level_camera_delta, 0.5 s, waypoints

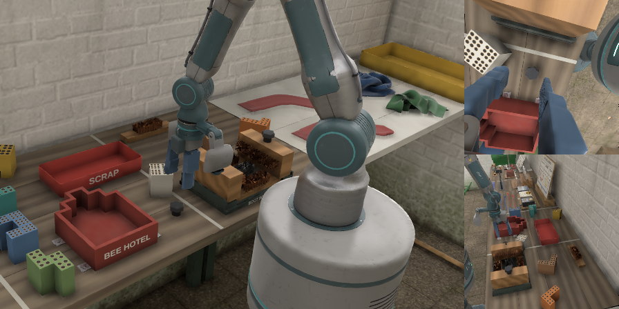R -35 736 1177, 1 100 0, 65 -1 -76, 57. Base. Camera 843, 5 48 88, 99 -11 0

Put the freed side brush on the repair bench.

R530452559500613499505 B500500500
